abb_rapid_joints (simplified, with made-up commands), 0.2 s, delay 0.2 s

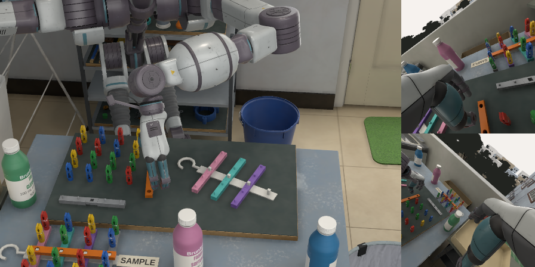R joints 151 82 -65 111 -87 103 -151, 550 -479 363, 0 0 -100, 100 0 0, 119, tips 21 -14 152, 30 130 154, 6 130 155. L joints 138 18 -94 93 65 -82 79, 823 -100 79, 0 2 -100, -100 -4 0, 40, tips 21 -28 153, 30 -88 155, 6 -88 155. Torso joints 281. Camera 2087 -288 1240, -76 19 -63, 25 97 -1
T_ROB_R: MoveAbsJ [151.4,81.5,-64.7,111.0,-86.7,103.5,-150.5], v10, fine, tool0;
T_ROB_R: g_MoveTo 119.0;
T_ROB_R: Set_thumb [21.3,-13.6,151.9];
T_ROB_R: Set_index [30.0,129.6,153.6];
T_ROB_R: Set_middle [5.7,130.3,154.5];
T_ROB_L: MoveAbsJ [138.3,18.4,-94.4,93.4,65.1,-81.7,79.2], v10, fine, tool0;
T_ROB_L: g_MoveTo 39.7;
T_ROB_L: Set_thumb [21.2,-27.9,152.8];
T_ROB_L: Set_index [29.7,-87.9,155.0];
T_ROB_L: Set_middle [6.0,-88.3,154.5];
Set_torso [281.2];

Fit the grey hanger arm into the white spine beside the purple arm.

T_ROB_R: MoveAbsJ [151.7,81.3,-64.6,110.8,-86.7,103.7,-150.5], v10, fine, tool0;
T_ROB_L: MoveAbsJ [136.6,9.5,-92.3,83.3,67.9,-71.8,62.6], v300, fine, tool0;
T_ROB_L: g_MoveTo 39.8;
T_ROB_L: Set_thumb [21.1,-28.1,152.8];
T_ROB_L: Set_index [29.7,-87.8,155.0];
T_ROB_L: Set_middle [6.0,-88.2,154.1];
Set_torso [278.5];
